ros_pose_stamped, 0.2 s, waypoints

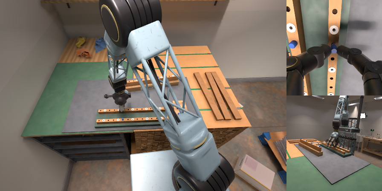R 558 281 100, 0 1 -100, 100 -7 0, 8, tips 0 -17 175, 30 95 176, 0 14 178, -30 95 177. Camera 14 196 938, 60 -7 -80, -11 -99 0
pose: {position: {x: 0.5576, y: 0.2808, z: 0.1005}, orientation: {x: -0.731, y: -0.683, z: -0.002, w: 0.004}}
gripper: {position: 0.0080}
thumb: {thumb_x: 0.0000, thumb_y: -0.0173, thumb_z: 0.1752}
index: {index_x: 0.0303, index_y: 0.0954, index_z: 0.1759}
middle: {middle_x: 0.0000, middle_y: 0.0140, middle_z: 0.1777}
ring: {ring_x: -0.0303, ring_y: 0.0946, ring_z: 0.1766}

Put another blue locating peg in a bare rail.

pose: {position: {x: 0.5576, y: 0.2808, z: 0.0965}, orientation: {x: -0.731, y: -0.683, z: -0.003, w: 0.001}}
gripper: {position: 0.0000}
thumb: {thumb_x: 0.0000, thumb_y: -0.0108, thumb_z: 0.1728}
index: {index_x: 0.0303, index_y: 0.0950, index_z: 0.1760}
middle: {middle_x: 0.0000, middle_y: 0.0029, middle_z: 0.1736}
ring: {ring_x: -0.0303, ring_y: 0.0944, ring_z: 0.1767}
